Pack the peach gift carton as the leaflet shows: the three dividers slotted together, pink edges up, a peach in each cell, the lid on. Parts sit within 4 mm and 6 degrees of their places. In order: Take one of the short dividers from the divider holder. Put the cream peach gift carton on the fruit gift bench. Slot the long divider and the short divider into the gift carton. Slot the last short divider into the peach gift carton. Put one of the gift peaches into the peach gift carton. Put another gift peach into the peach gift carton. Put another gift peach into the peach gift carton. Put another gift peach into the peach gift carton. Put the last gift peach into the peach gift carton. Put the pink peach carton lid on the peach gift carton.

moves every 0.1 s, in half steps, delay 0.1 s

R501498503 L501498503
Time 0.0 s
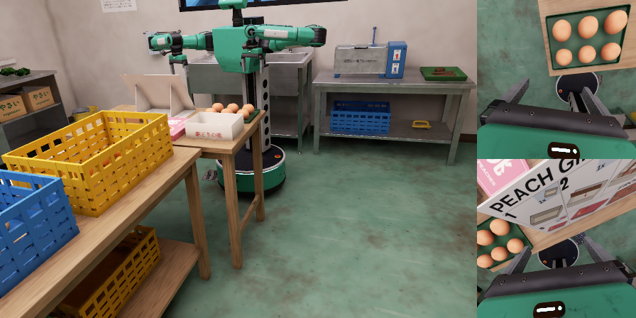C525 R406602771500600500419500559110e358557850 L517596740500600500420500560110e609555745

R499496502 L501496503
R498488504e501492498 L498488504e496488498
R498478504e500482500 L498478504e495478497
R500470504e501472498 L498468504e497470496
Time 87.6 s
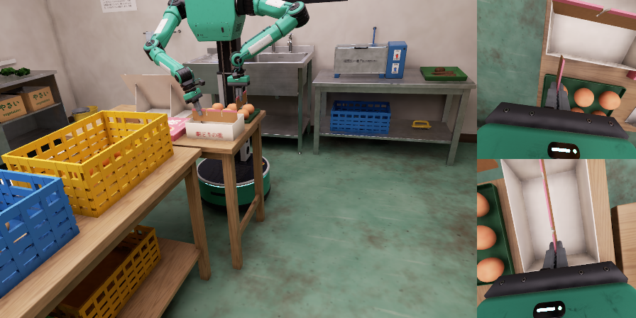C525 R446637672532594489467500405002e380560754 L496624692500600500406500534002e575523708

R498554504 L480498477
R499540502 L468498457
R498526504 L456500440
R496512503 L449500428e439504470
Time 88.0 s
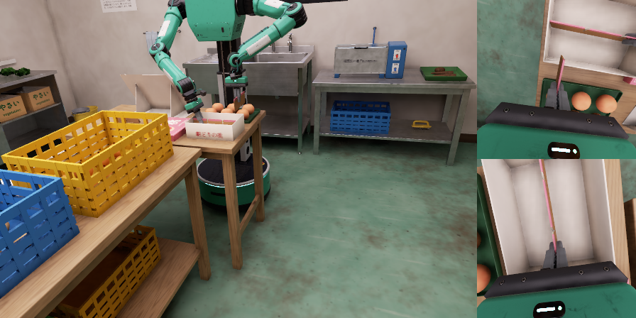C525 R446648672532594489467500406002e385564755 L491624685500600500406500534002e568524704

L446500424499498502500e432508470
L446498424e433508473
L450500430
L456500440
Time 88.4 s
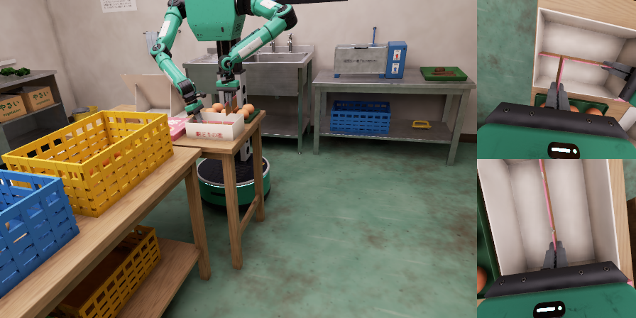C525 R446649672532594488467500406002e385564755 L479624668500600500406499533002e554525698

L466500452
L478498469
L485496481
hold
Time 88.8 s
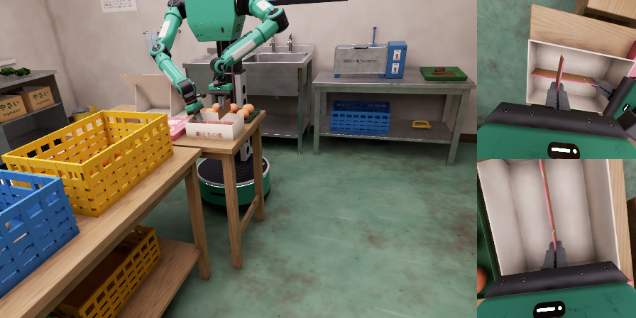C525 R446649672532594488467500405002e385564755 L473625659500600500406499533002e547527697

L496498498
L499498502
hold
hold
hold
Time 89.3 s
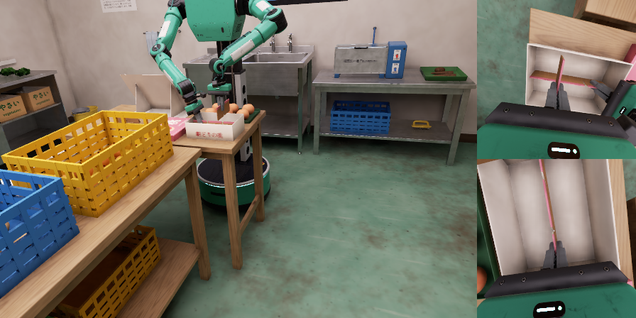C525 R446649672532594488467500405002e385564755 L472625658499600500406499534002e547527697

hold
hold
L497498501
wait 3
L490502502
L484510501
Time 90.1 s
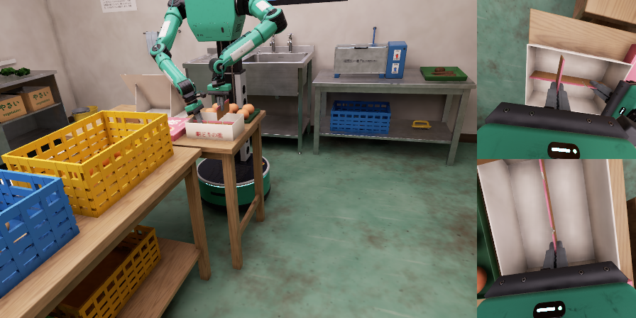C525 R446649672532594488467500405002e385564755 L472625658499600500406499534002e546528697

L486520502
L492528503
L496532503
L499536502e477522502
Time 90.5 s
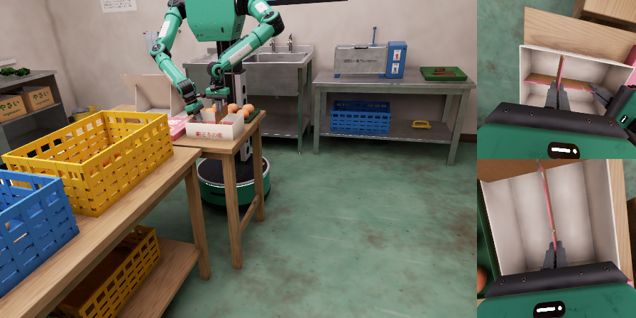C525 R446649672532594488467500406002e385564755 L470631658499600500406499534002e543532697

L499546502e474526503
L498556504e471532504
L500558504498500499500e474538507
L501550503e476536508
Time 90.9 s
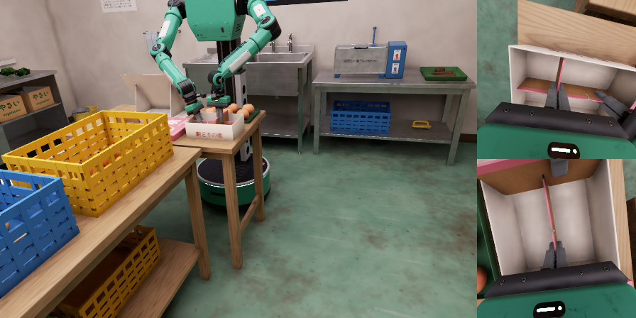C525 R446649672532594488467500406002e386564755 L470643658500600500406500534002e538538698

L499536502
L499524502
L498510504
L498502504
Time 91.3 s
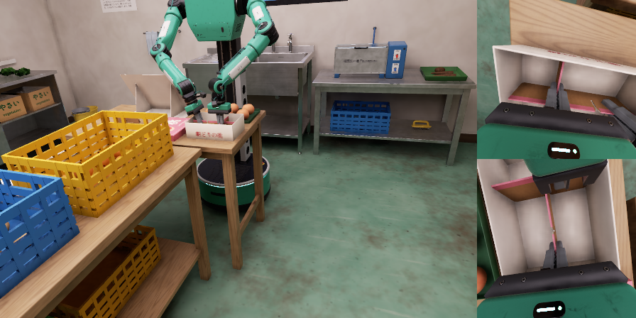C525 R446649672532594488467500406002e386564755 L470649658500600500406500534002e536541699

hold
hold
R498498504500500500515 L499498502500498500515
hold
hold
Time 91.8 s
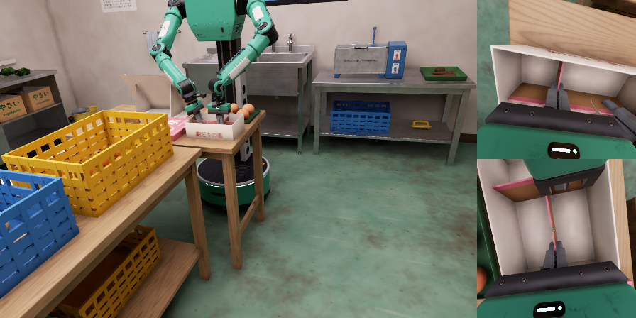C525 R446649672532594488467500406014e386564755 L469649657500600500406500533015e536542699

hold
R501486503 L501486503
R501470503 L501468503
R499444502 L499442502
